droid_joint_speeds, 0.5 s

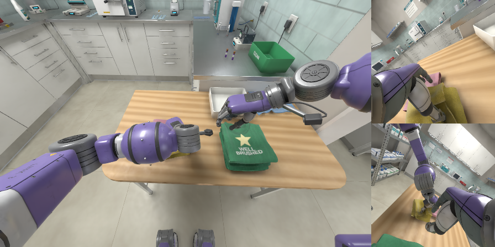R joints 152 62 -144 120 -30 31 106, 407 -133 988, 4 24 -97, 13 96 24, 17, tips 15 25 124, 15 69 125, 6 44 74, -10 40 66. L joints 76 21 -84 109 5 -107 101, 479 39 835, 17 8 -98, -88 -43 -19, 56, tips 15 3 124, 15 -92 125, 6 -44 75, -10 -40 66. Torso joints 434. Base. Head 0 52. Camera 161 0 1310, 62 0 -78, 0 -100 0

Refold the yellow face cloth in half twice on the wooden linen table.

[0.00, 0.00, 0.00, 0.00, 0.00, 0.00, 0.00, 0.83, 0.000, 0.000, 0.000, 0.000, 0.000, 0.000, 0.000, 0.000, 0.000, 0.000, 0.000, 0.000, -0.02, -0.03, 0.04, -0.01, 0.04, -0.05, 0.01, 0.32, -0.002, 0.005, 0.001, 0.000, -0.010, 0.000, 0.000, 0.000, 0.000, 0.000, 0.000, 0.000, 0.000, 0.000, 0.000, 0.000, 0.00, 0.00]
